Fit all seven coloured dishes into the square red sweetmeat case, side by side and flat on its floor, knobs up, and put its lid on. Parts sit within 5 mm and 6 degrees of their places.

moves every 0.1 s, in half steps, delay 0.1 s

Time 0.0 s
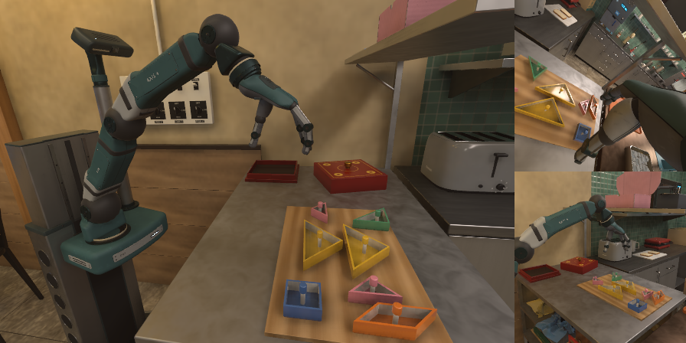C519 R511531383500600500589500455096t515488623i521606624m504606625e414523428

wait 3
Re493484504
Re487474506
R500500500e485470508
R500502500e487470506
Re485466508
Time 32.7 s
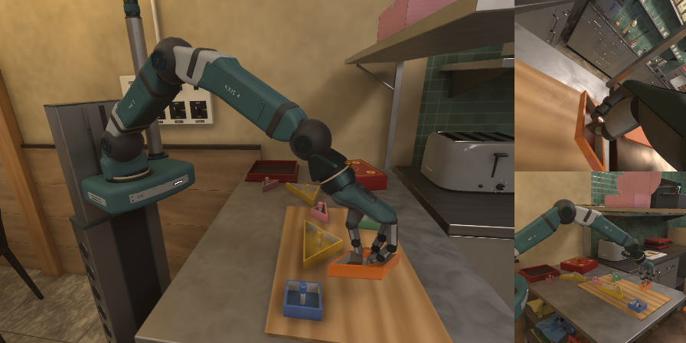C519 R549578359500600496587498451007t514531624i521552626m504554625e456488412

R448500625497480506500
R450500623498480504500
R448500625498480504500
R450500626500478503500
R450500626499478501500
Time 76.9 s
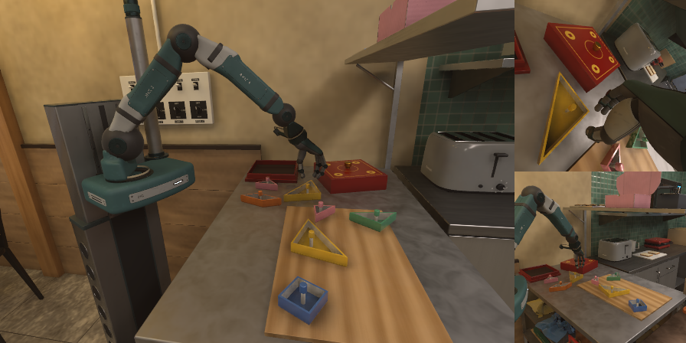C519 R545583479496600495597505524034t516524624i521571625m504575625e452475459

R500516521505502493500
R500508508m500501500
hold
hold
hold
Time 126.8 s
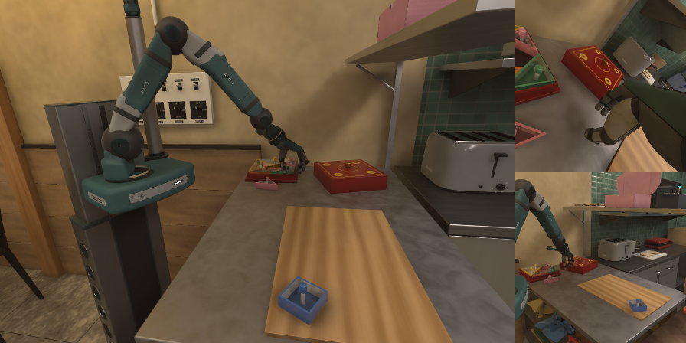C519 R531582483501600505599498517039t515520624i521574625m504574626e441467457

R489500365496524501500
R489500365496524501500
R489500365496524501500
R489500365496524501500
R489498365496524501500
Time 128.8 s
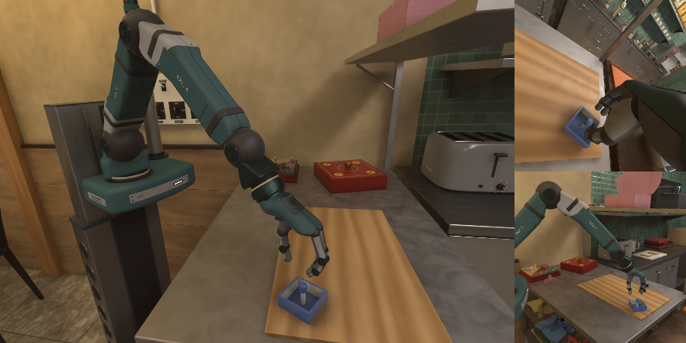C519 R517582353499600500577501437039t515520624i521574625m504574626e440475413

R496502487
hold
hold
hold
R503506503t500505500i500495500m500494500
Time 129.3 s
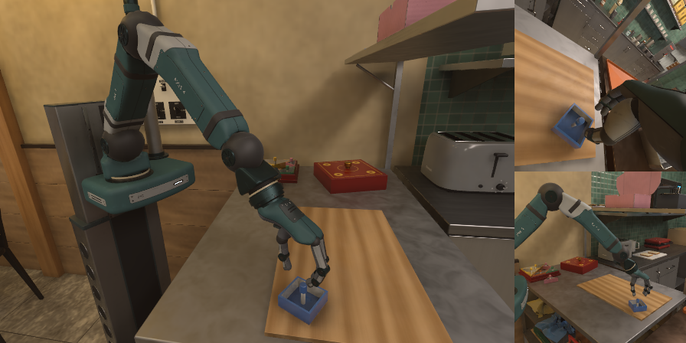C519 R517582351499600499577500436039t515520624i521574625m504574626e440475412

R505516506
R510530508i500495500m500494500
R511538509501500499500t499504500i500495500m500494500
R508540509t499504500i500495500m500494500
R505536506t500504500i500495500m500494500
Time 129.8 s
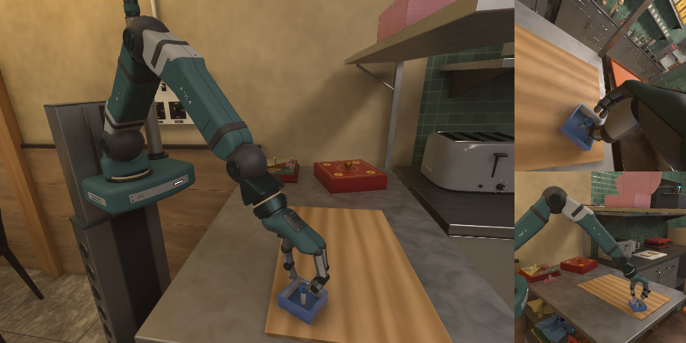C519 R519589352500600500577500436025t515526624i521567625m504565626e443478411

R503524503t500504500i500495500m500494500
R501512501t500504500i500495500m500494500
Rt500504500i500495500m500494500
Rt500504500i500494500m500494500
Rt500505500i500494500m500494499
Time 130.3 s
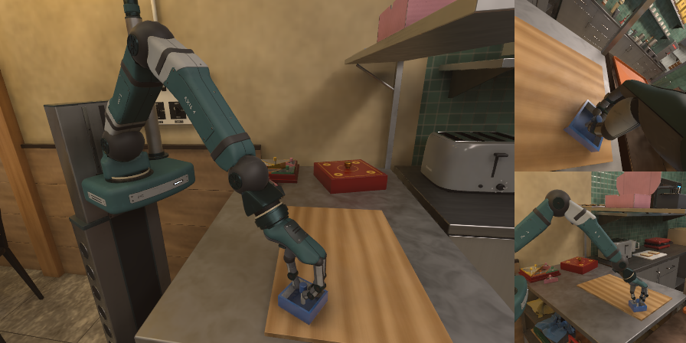C519 R519594353500600500577500436010t515532625i521558626m504556626e446481410

Rt500500499i500494500m500499499
Rt500504499i500498499m500498499
Rt501508498i500496498m500497499
Rt501510498m500496499
R500500500
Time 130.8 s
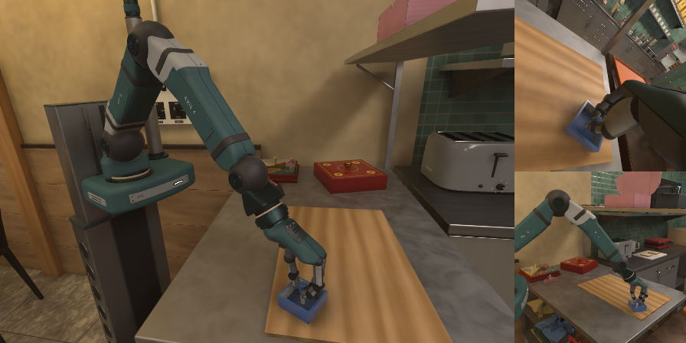C519 R519594353500600500577500436007t515533624i521556626m504554626e446481410

R500498500t500508498i499495498m501497498
R500490500
R500476500t500507498
R500454503
R501438510500498500500
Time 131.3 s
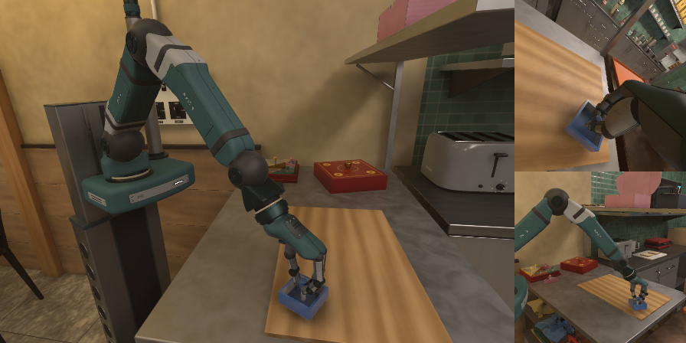C519 R519590353500600500577500436007t515533624i521556626m504554626e445479410

R501436528500494500500t500509498
R503442551499490501500t500510497i500494498
R504462580499486501500i500493497m500496498
R506480605499482501500
R507494621499478501500t501510497
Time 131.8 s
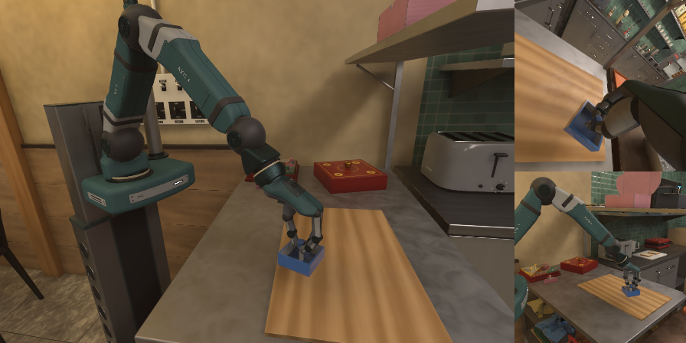C519 R520576370500600499583499445007t515534624i522556625m504554626e437469422

R509498629500476500500
R509500632501476501500
R509500632501476501500
R509502632501476499500
R509500635501474499500
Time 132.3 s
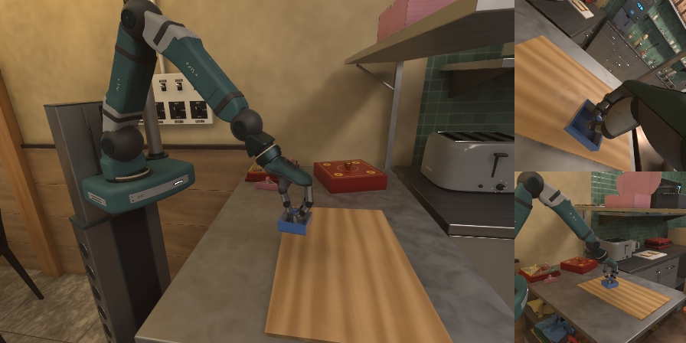C519 R522576404501600498594499465007t515534624i522556625m504554626e434464435

R510500636503474500500
R509500635503476500500
R509500635504476499500
R509502635504474499500
R509502635504474499500
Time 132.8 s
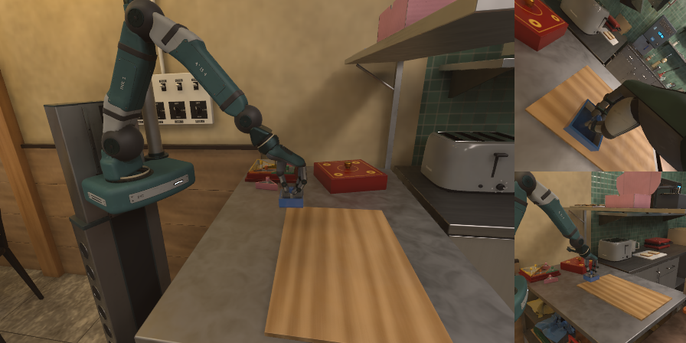C519 R524576438502600500599498488007t515534624i522556625m504554626e432462445

R508500638504474499500
R507500639504474499500
R507500639504474502500
R508500638504474502500
R507500636504476499500
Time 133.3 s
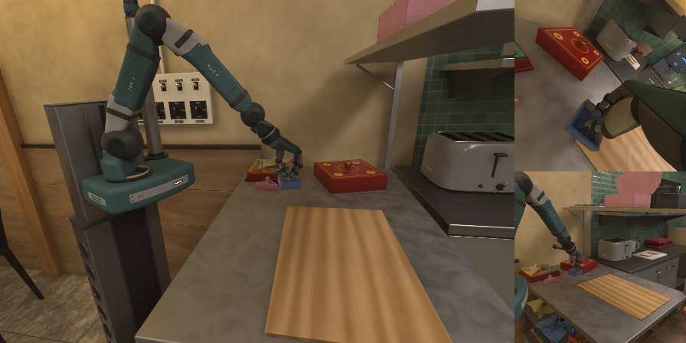C519 R526576473501600503599499512007t515534624i522556625m504554626e435463454

R506500638504476499500
R506500638501474499500
R504502636501474499500
R504500636501476499500
R506500638501476499500
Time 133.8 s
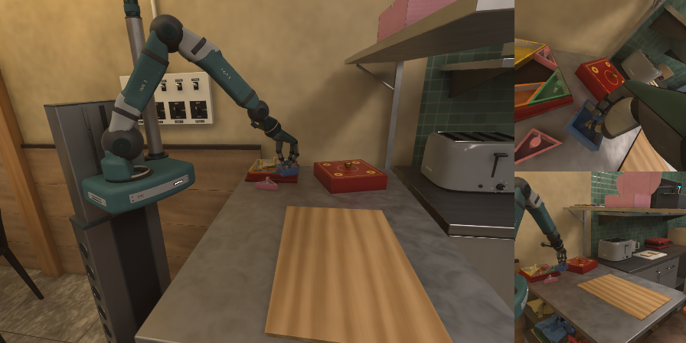C519 R528577508501600504594498535007t515534624i522556625m504554626e440468466

R506500638501476499500
R506502635500476497500
R503502629500478497500
R501504612500482497500
R502506589500484497500
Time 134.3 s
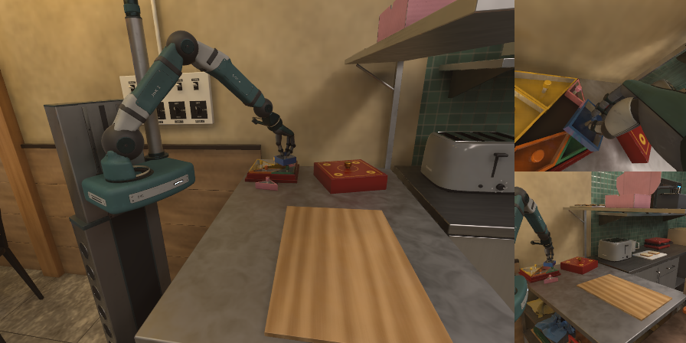C519 R530577541501600503584498554007t515534624i522556625m504554626e446476480

R501508558
R500508533500496500500
R499504514500498500500
hold
R500500503501500499500
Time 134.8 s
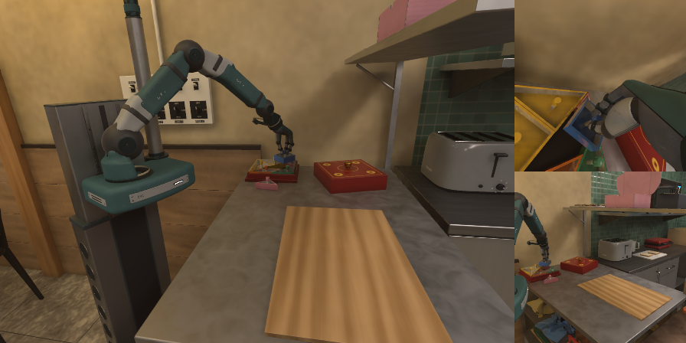C519 R530579549501600502582498558007t515534624i522556625m504554626e448480484

hold
hold
R499504499499500501500
R499508499498500504500
R501516499498502504500
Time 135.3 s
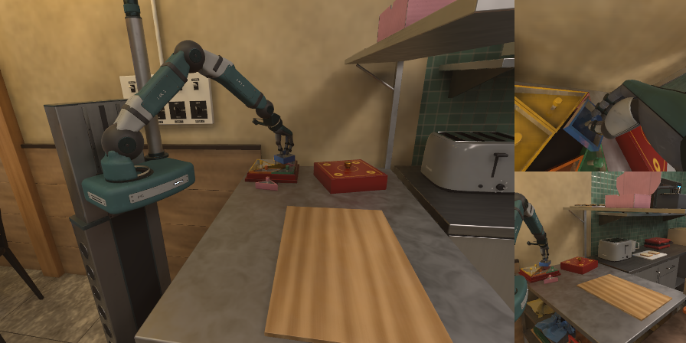C519 R530580549501600502582498558007t515534624i522556625m504554626e448480484

R501522499498502504500
R501528499498500504500
R500532500
R500530500
R500528500500500500500
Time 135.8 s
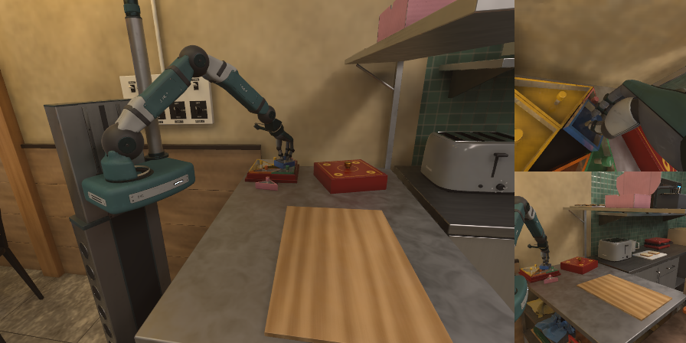C519 R530588549498600501582501557007t515534624i522556625m504554626e451485487

R501522501
R501518501
R499512501
R500506500
hold
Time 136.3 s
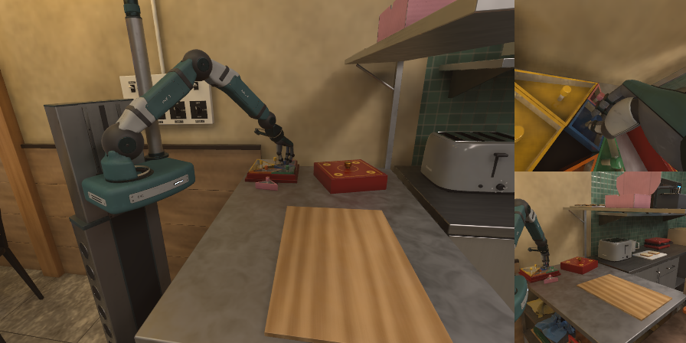C519 R530592550498600501582501557007t516534624i522556625m504554625e452487488

hold
Rt501508497i499495498m500498499
Rt500503500i500498500m500499500
Rt500499500i500501500m500501500
Rt500497500i500503500m500503500
Rt500495500i500505500m500505500
Rt500484500i500518500m500517500
Rt500488500i500515500
Rt500493500i499510500m500513500
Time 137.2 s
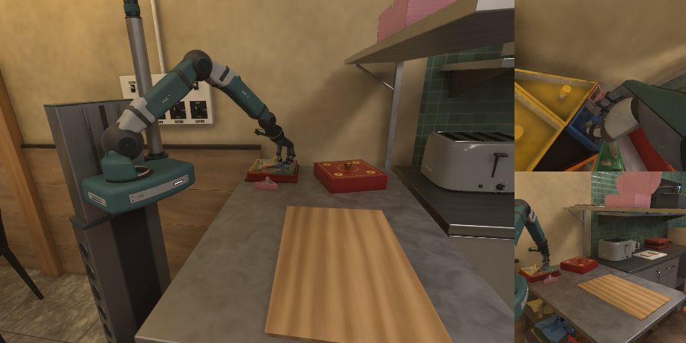C519 R530592550498600501582501557035t515520625i522571626m504568626e453487488

hold
hold
Rt500501500
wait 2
R500496500
R499490499
R496476496
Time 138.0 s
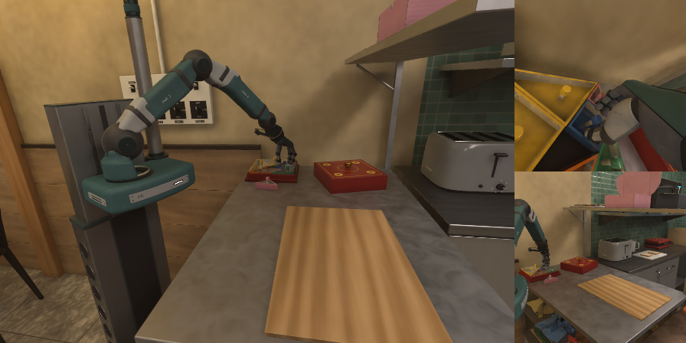C519 R530592550498600501582501557039t515520625i521574626m504574626e452486487

R494464487
R483462464500502500500
R471464438500506500500
R459476410500508500500
R451488388499510499500
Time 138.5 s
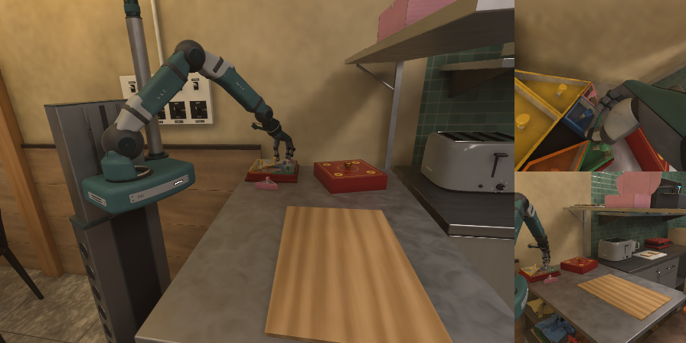C519 R526583540499600501584501555039t516520625i521574626m504574626e445475479

R445498380497510500500
R447504381497510500500
R456510400497510500500
R467514422497506500500
R481516449497504500500
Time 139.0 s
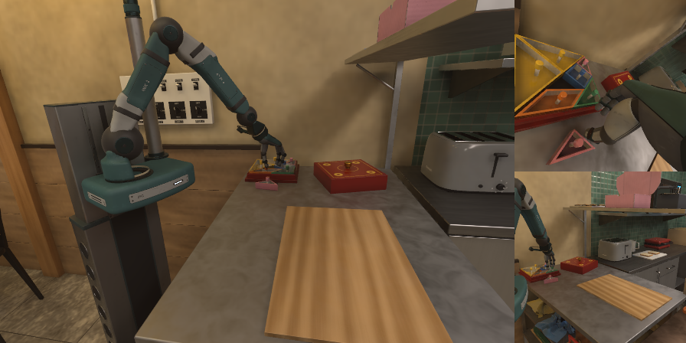C519 R513583513500600500588500547039t516520625i521574626m504574626e436466468

R491514475
R499508490
R502502496499500501500
R500500497
hold
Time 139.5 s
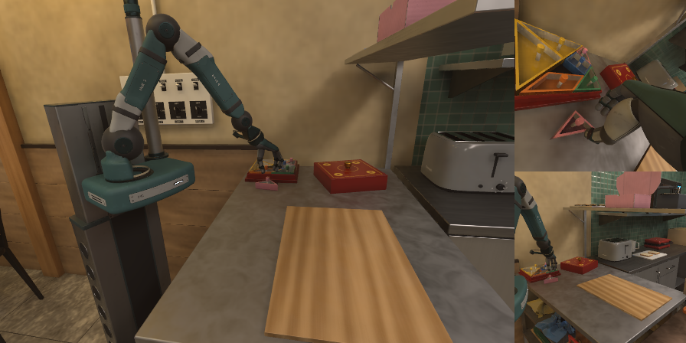C519 R510586507501600499589500545039t516520625i521574626m504574626e435465466

R500500500t500506500i500494500m500494500
R498506504
R495514510t500506500i500494500m500494500
R492528512503500500500t500505500i500494500m500494500
R492536512t499505500i500494500m500494500
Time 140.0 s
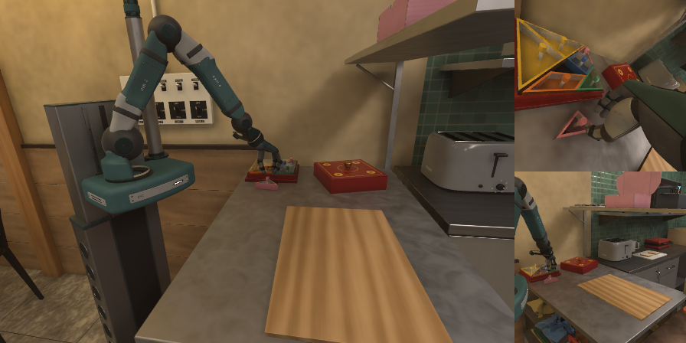C519 R509589508500600499589500546025t516527625i521567626m504567626e437467468

R494538511t499505500i500494500m500494500
R495534510t500505500i500494500m500494500
R497524506500500500500t500505500i500494500m500494500
R499512501t500505500i500494500m500494500
R500504500500500500500i500493500m500494500
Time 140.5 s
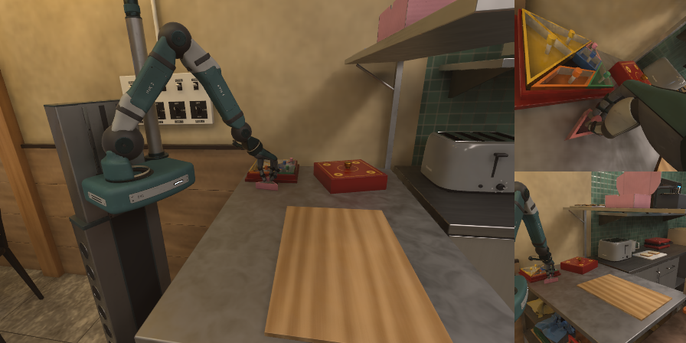C519 R509596510500600500589500546010t515533625i521558626m504557626e442470471

Rt500502499i500497499m500498499
Rt500506498i500496498
R499502499t501511496i499494497m501498498
Rt501513496i499492497m501497498
hold
Rm500496498
hold
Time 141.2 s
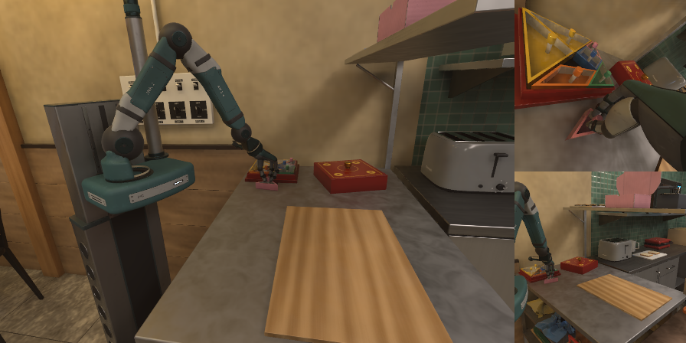C519 R509597510500600500589500546007t515535624i521557626m504556625e442470471

R500498500
R500490500
R500476500
R499456499
R499438501
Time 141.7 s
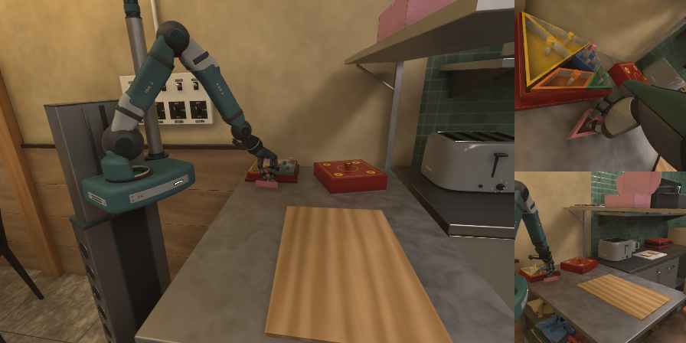C519 R509593510500600500589500546007t515535624i521556626m504556625e440469470

R502430514500498500500
R506434530500496500500
R511450554501492499500
R514470579501488499500
R519486599501484499500
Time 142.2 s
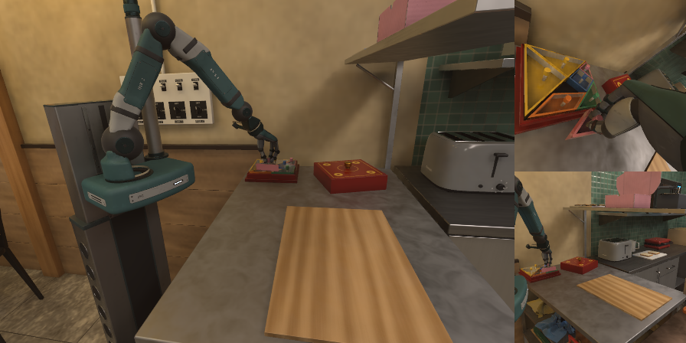C519 R511577521501600501586499551007t515535624i521556626m504556625e433465469

R520498609503484497500
R516504599503486497500
R512508578503488497500
R507508550
R503506527501496499500
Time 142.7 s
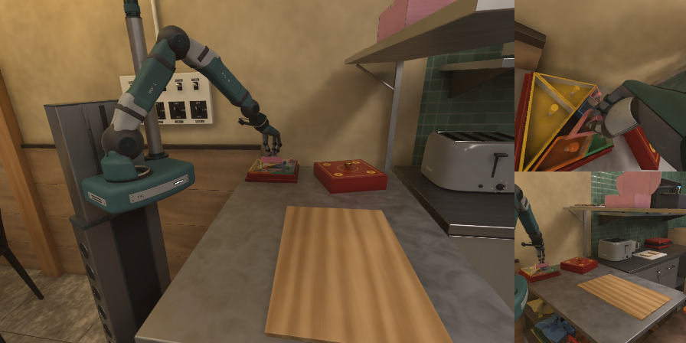C519 R516578543502600502580497560007t515535624i521556626m504556625e439472479

R499504511
hold
hold
hold
R499504501
R500510503499498499500
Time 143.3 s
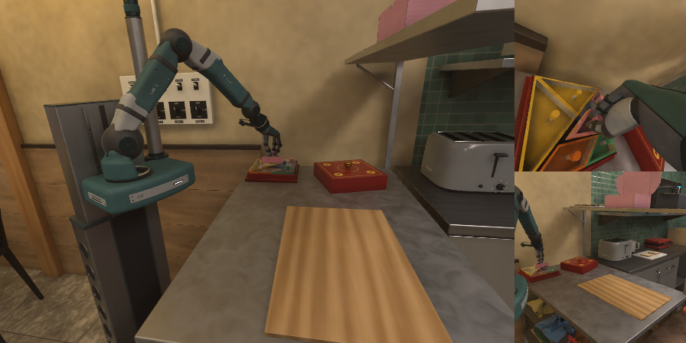C519 R516578545502600502579497561007t515535624i521556626m504556625e439472480

R500518503
R500526500500498497500
R499530499500498497500
R500532500
R500532500
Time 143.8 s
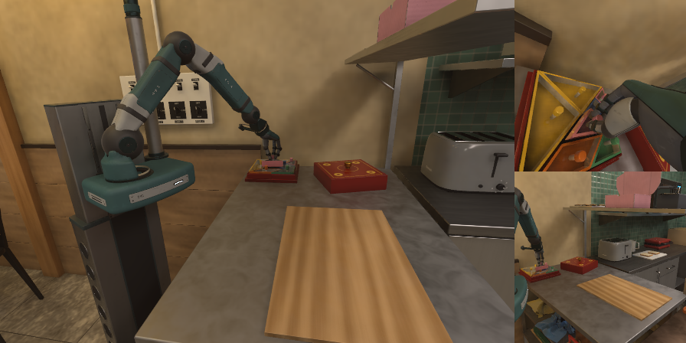C519 R516584545504600502578496563007t515535624i521556626m504556625e441474482

R500528500
R499524499
R499520499
R501512499
R501506499
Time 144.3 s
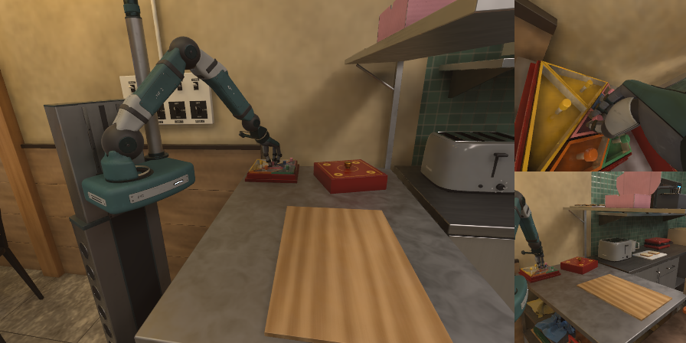C519 R516591545504600502578496563007t515535624i521556626m504556625e444478484

R500502500
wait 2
Rt501506499i500496499m500498500
Rt501500500i500500501m500499500
Rt500498500i500502500m500502500
Rt500496499i500504499m500504499
Rt500490499i500514499m500511499
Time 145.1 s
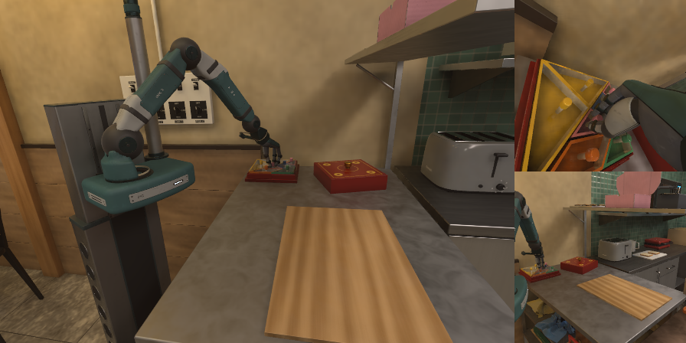C519 R516592545504600502578496563010t515533625i521558626m504558626e445478485

Rt500479500i500523499m500520500
Rt500484500i500517499
Rt500491500
Rt500498500i500501500
hold
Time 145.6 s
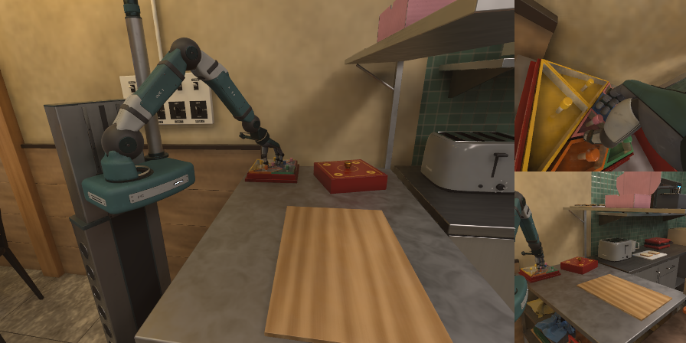C519 R516592545504600502578496563049t515515624i521579625m504578625e445478485

hold
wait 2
R500496500
R500484500
R499468499
R504452496500502500500
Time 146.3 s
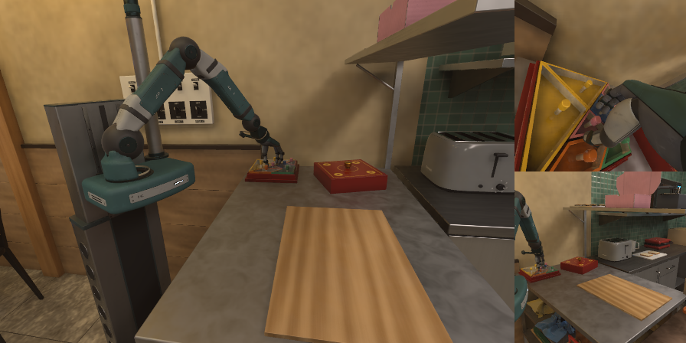C519 R516589545504600502578496563049t515515624i521579625m504579625e443477484

R516440494500504500500
R536442486500506500500
R562456476500508497500
R589472468500512494500
R610488460500514494500
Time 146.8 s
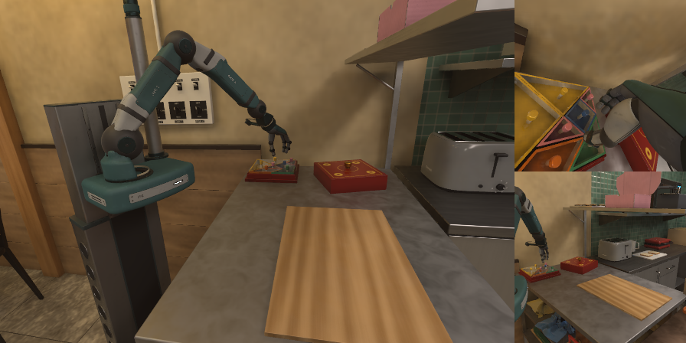C519 R526577542506600502581494559049t515515624i521579625m504579625e442474480

R620498454502516493500
R623502451502516493500
R626500451502516493500
R627500450503516492500
R626502451505516493500
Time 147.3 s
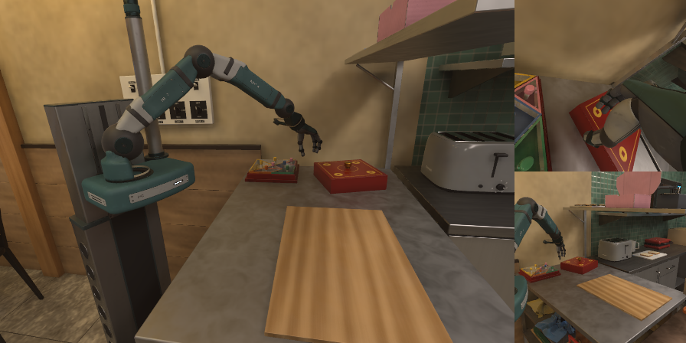C519 R558576530510599503588490546049t515515624i521579625m504579625e457485478

R626502451505516493500
R619500452505514493500
R606500456503512494500
R582502466503510494500
R555502477503506494500
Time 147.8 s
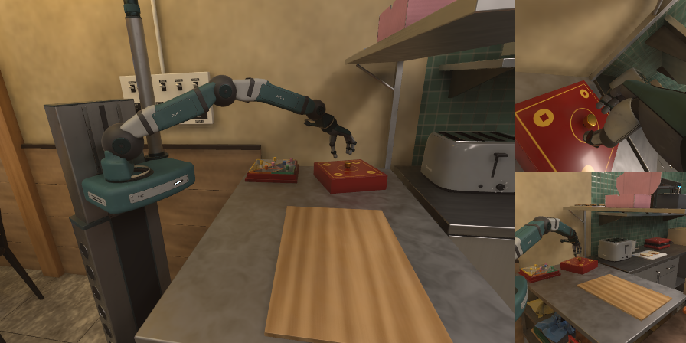C519 R589576518515599504593485534049t515515624i521579625m504579625e473507475

R530500486
hold
hold
hold
R500506506t500506500i500495500m500495500
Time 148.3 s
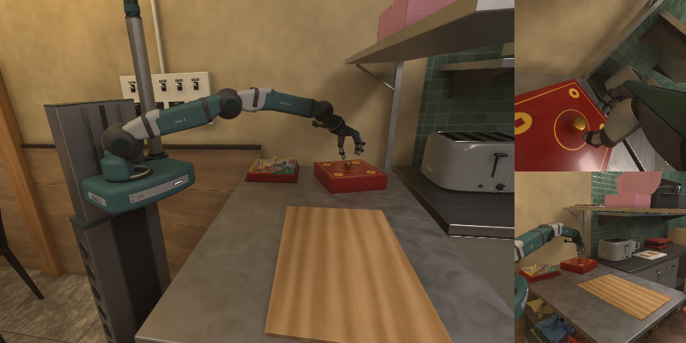C519 R595576516517599504593483532049t515515624i521579625m504579625e477517474

R498516510
R498528513503500500500i500495500m500495500
R496536514t500504500i500496500m500495500
R497540511t500504500i500496500m500495500
R498534507i500496500m500495500
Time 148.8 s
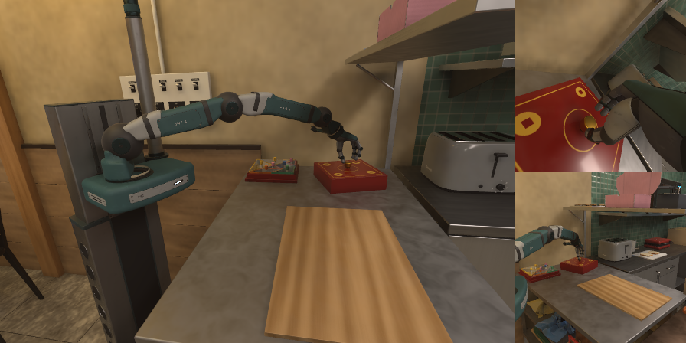C519 R594583519517598506593483532034t515522624i521571625m504570625e477521475

R498522504t500504500i500496500m500495500
R499512501t500504500i500496500m500495500
R500504500t500499500i500496500m500495500
Ri500496500m500495500
Ri500496500m500499500
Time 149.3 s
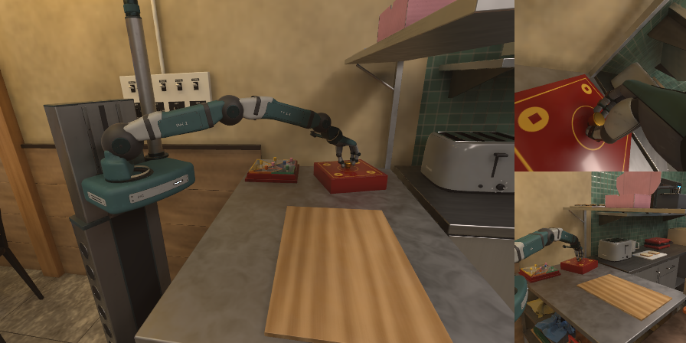C519 R594587520517598506593482532027t515523625i521566625m504564626e478523476

Ri500496500
Ri500495500
Rt500506499i500497499m501497499
Rt501515497i499493497m501494498
Rt501513497
R500500500t501516496i499491497m500494498
Rt501518495i499489496m500493497
hold
Rt502517496i500490497
hold
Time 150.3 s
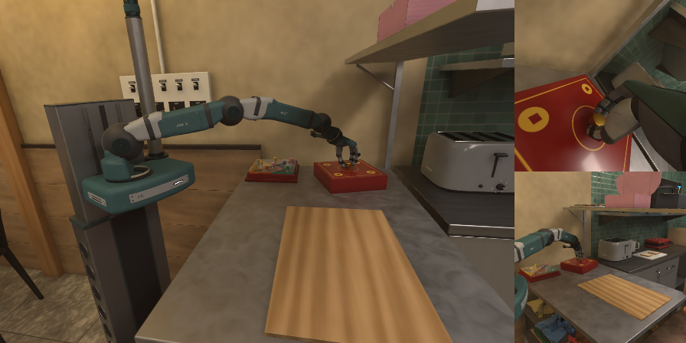C519 R594587520516598506593483532023t515525624i521562625m504562625e478523476

hold
R500492500
R500482500
R500466500t502519495i499490496m500493497
R499452499t502521494i499488496m500492497
R493440498t502524493i499486495m501491497
R486434496t502525492m501491496
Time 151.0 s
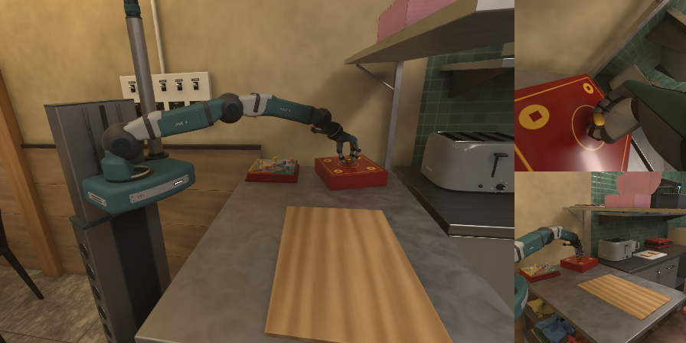C519 R594581520516598506593483532022t516525624i522561625m503562625e477521476

R473436494500500500500
R459444494
R444458491500498500500
R430470488
R423484486500498500500
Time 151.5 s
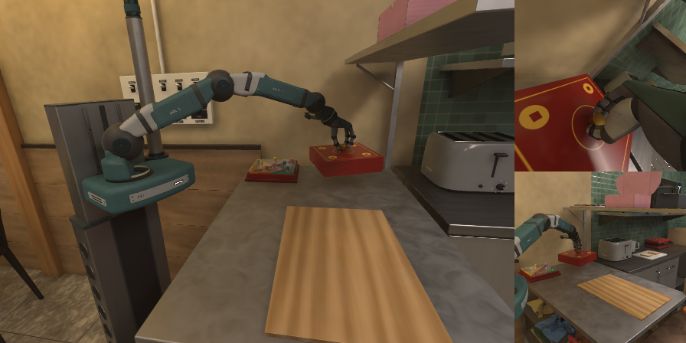C519 R586567519517598506593482532021t516525624i522561625m504562625e470501474

R423492486
R434498490499498501500
R448498493
R463498495
R478498496
